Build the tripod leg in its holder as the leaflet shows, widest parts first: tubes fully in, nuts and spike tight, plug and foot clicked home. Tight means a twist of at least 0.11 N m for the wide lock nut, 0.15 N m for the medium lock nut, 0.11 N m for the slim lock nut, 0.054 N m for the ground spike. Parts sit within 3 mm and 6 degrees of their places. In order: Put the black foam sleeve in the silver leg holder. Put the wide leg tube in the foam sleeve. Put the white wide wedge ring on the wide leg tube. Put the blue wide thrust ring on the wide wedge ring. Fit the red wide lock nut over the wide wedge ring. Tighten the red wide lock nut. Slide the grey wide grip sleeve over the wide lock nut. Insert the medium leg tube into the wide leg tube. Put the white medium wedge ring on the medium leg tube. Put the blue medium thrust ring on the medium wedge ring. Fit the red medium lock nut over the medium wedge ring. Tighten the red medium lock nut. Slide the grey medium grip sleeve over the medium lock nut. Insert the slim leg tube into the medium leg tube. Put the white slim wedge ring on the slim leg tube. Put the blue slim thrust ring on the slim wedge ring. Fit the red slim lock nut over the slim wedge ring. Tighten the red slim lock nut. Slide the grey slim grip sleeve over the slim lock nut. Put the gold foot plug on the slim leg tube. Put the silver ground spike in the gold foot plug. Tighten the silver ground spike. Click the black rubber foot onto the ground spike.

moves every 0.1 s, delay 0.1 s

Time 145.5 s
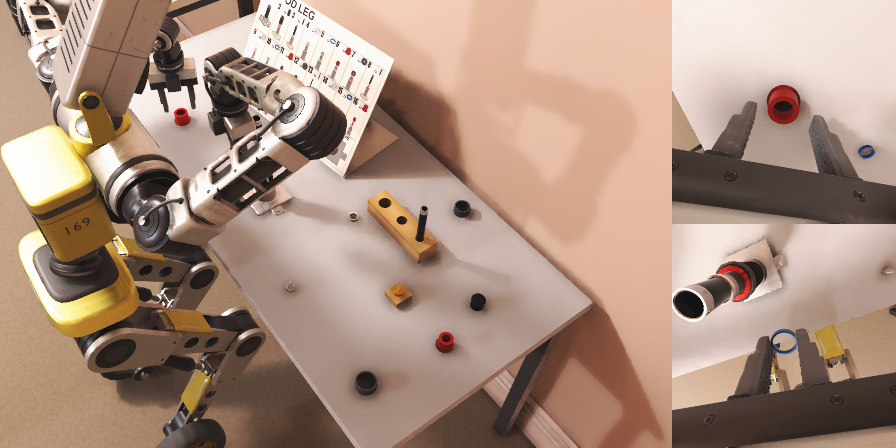C552 R452744486500600500546500411025e490671428 L403787565499600500598501521055e333717573

R515458532
R514475531
R512494527
R508510518
R504518509
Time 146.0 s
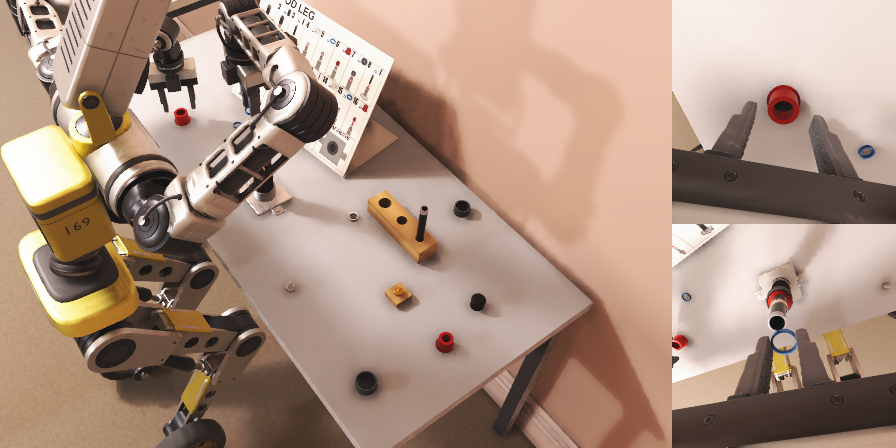C552 R459730501500600500546500411025e487669434 L403787565499600500598501521055e333717573

R502514503
R501506501
R500502500
hold
hold
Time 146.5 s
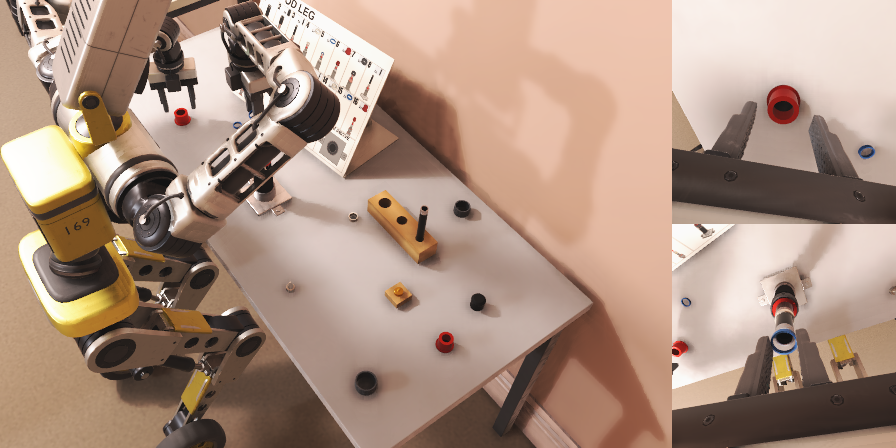C552 R459735502500600500546500411025e488671437 L403787565499600500598501521055e333717573

hold
R500502499505500491500e490487496
R499503499509500482500
R498503499508500485500
R500504500503500494500
R503503501
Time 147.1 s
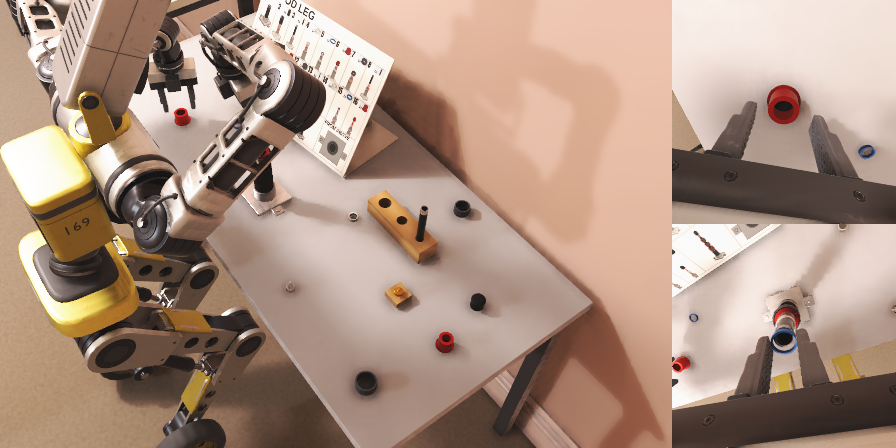C552 R459736502518598509546500411025e483665436 L403787565499600500598501521055e333717573

R502501501499500502500
R501501501495500510500
R500502501491500517500
R500502500493500514500
R499502499
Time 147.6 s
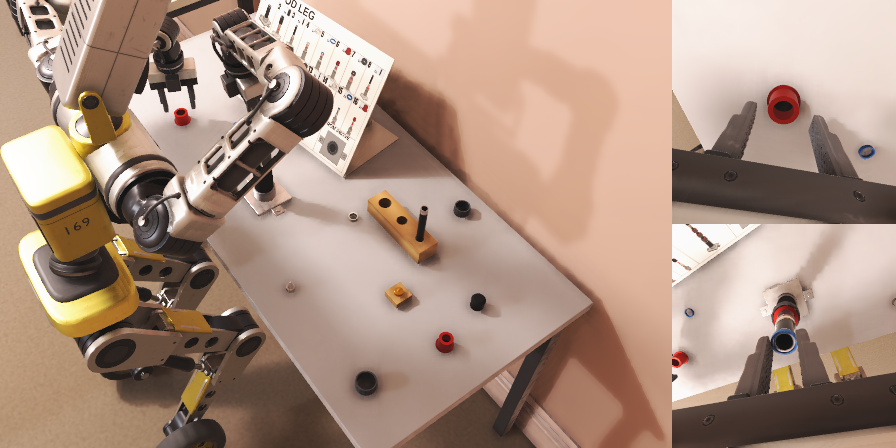C552 R460738503505600502546500411025e487669437 L403787565499600500598501521055e333717573

hold
R500501500500500500500
hold
hold
R500510500 L499508500
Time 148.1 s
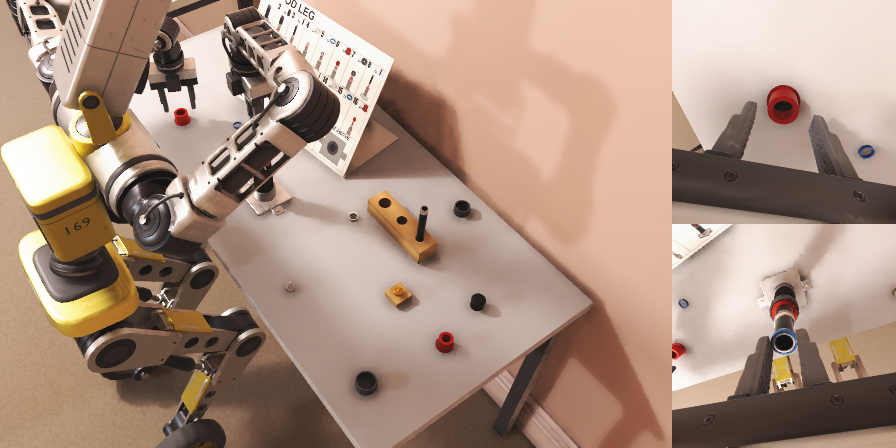C552 R459738502500600500546500411025e488671437 L403787565499600500598501521055e333717573

R500520500 L499515500
R500524500 L500518500
R500522500 L500517500
R500514500 L500511500
R499505500500500500514 L500505500500499500460
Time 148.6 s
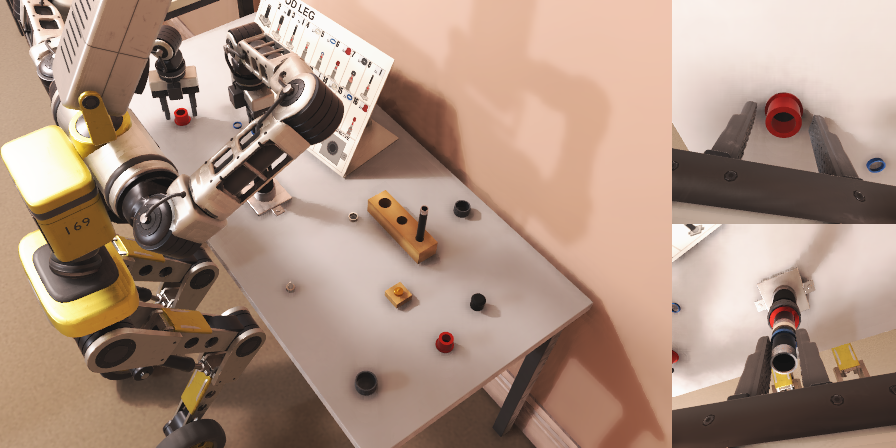C552 R460747502500600500546500411025e490674439 L403794565499600500598501521055e335718574

R500501500 L500501500500499500460
L500500500500500500460
L500500500500500500490
L500500500500500500490
L500500500500500500490
R500498500 L500497500500499500500
R500489500 L500484499500493500500
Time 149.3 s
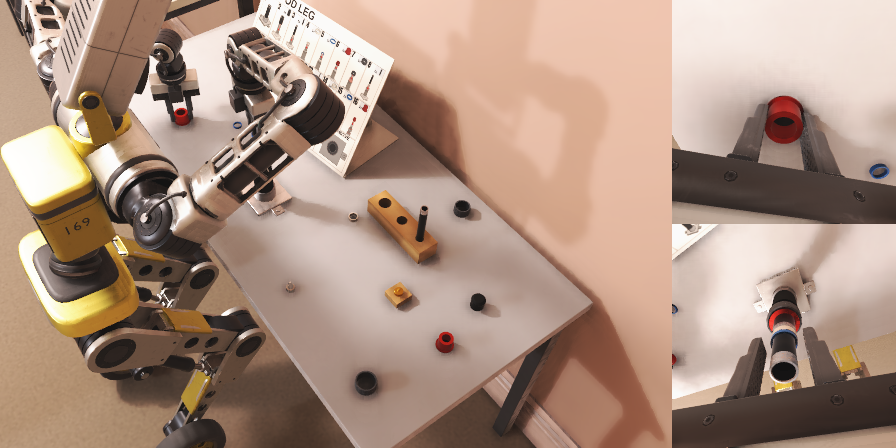C552 R459749502500600500546500411039e490675440 L403795565499600500598501521033e335718574

R500478500 L502469498500485500500
R499470500 L505455495500474500500
R499468498500498500500 L508447491500464500500
R497475491500487500500 L513446486500458500500
R495486483500474500500 L517448481500456501500e522484510
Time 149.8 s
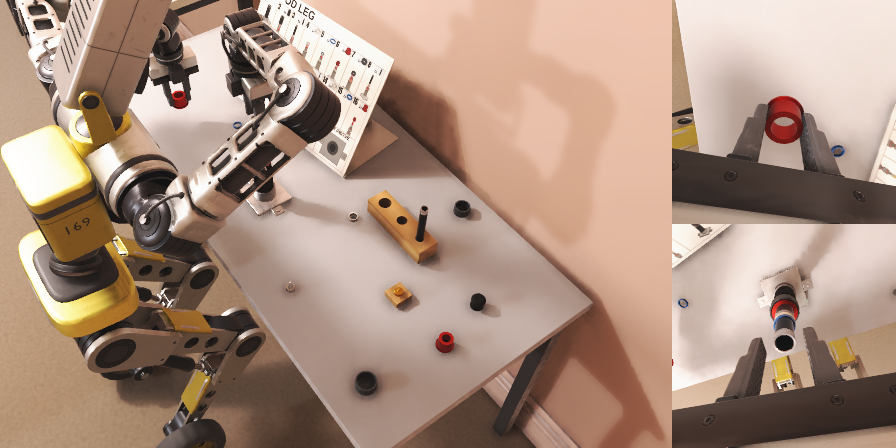C552 R459739502500600500546500411039e488671437 L404780564500600500587500549033e334716573

R494497474499461500500 L521450476500454501500e532476512
R495506469500452500500e514513478 L524453473500453501500e538473512
R500514472505450498500 L527457470500451500500e543471509
R505518479511451497510 L530460467500450500500e546467506
R507521488520454498500 L532464465500450500500e549462499
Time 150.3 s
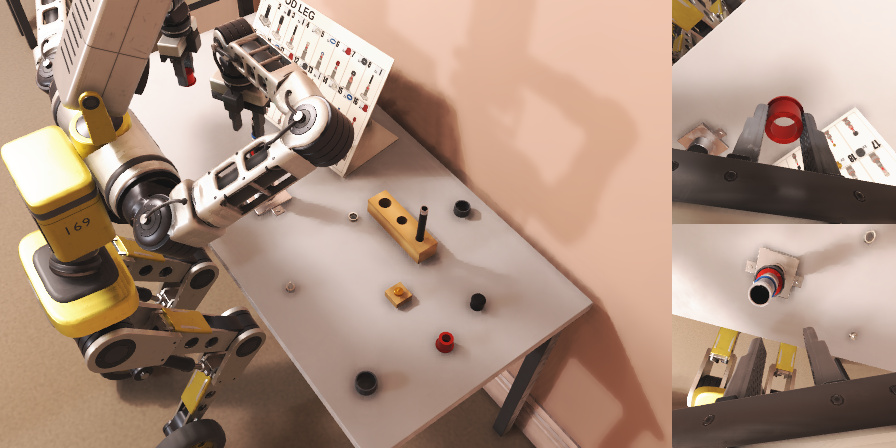C552 R457736489501600504594500466039e494676426 L417751550500600500511500599033e351704579

R508521496529458501500 L533467464499450500500
R507518500532464505500 L531471465499453500500
R505515502530467509500 L529474466500456500500
R504513503527471512500 L527479469500461500500
R504511503524476514500 L526483472500466499500e529472480
